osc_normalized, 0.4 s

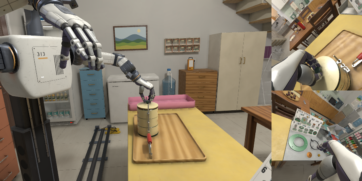R 536 -232 476, 0 0 -100, 100 0 0, 96, tips 15 -12 123, 21 106 124, 4 106 125, -13 107 122, -28 104 102. L 466 346 214, 1 4 -100, -94 -34 -2, 14, tips 16 -33 124, 21 -62 125, 4 -61 126, -12 -56 122, -28 -58 109. Base. Camera 844 -547 503, -44 87 -23, 90 44 -4

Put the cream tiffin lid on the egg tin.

[0.000, 0.000, 0.000, 0.000, 0.000, 0.000, -1.00, 0.000, 0.000, 0.000, 0.000, 0.000, 0.000, 0.000, 0.000, 0.000, 0.000, 0.000, 0.000, 0.000, 0.000, 0.000, -0.001, -0.004, -0.046, 0.000, 0.000, 0.000, 1.00, 0.000, 0.000, 0.000, 0.000, 0.000, 0.000, 0.000, 0.000, 0.000, 0.000, 0.000, 0.000, 0.000, 0.000, 0.000, 0.000, 0.000, 0.000]
